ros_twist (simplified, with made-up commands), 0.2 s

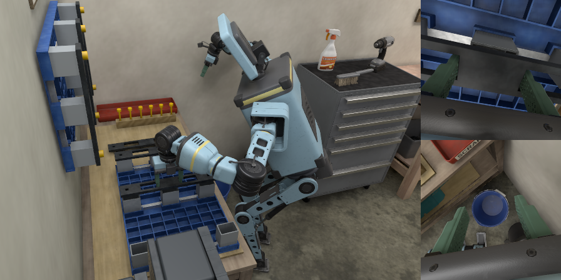R 455 -350 228, 37 3 -93, 9 -100 0, 61. L 400 506 125, 0 0 -100, -87 -49 0, 75. Base. Camera 104 1420 974, 13 -82 -56, -98 -19 5

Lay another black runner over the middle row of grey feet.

right_twist: {linear: {x: 0.000, y: 0.000, z: 0.000}, angular: {x: 0.00, y: 0.00, z: 0.00}}
right_gripper: {position: 0.061}
left_twist: {linear: {x: 0.003, y: -0.006, z: -0.007}, angular: {x: 0.00, y: 0.00, z: 0.00}}
left_gripper: {position: 0.065}
cmd_vel: {linear: {x: 0.000, y: 0.000}, angular: {z: 0.00}}
